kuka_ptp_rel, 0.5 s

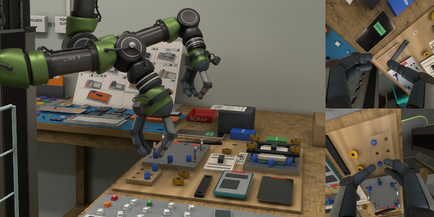R joints -37 -20 118 -29 -70 -131, 348 -78 73, -1 0 -100, -99 14 1, 18, tips 0 -18 145, 12 17 147, -12 17 147. L joints 36 -12 121 41 -100 108, 366 340 129, 0 0 -100, 68 -73 0, 28, tips 0 23 129, 12 -22 130, -12 -22 130. Torso joints 731. Base. Camera 669 -1224 411, -25 95 -20, 97 26 3

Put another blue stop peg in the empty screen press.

R: PTP_REL {A1 7.31, A2 -2.38, A3 0.54, A4 3.44, A5 4.85, A6 -6.28}
R: GRIP(18.5)
L: GRIP(28.8)
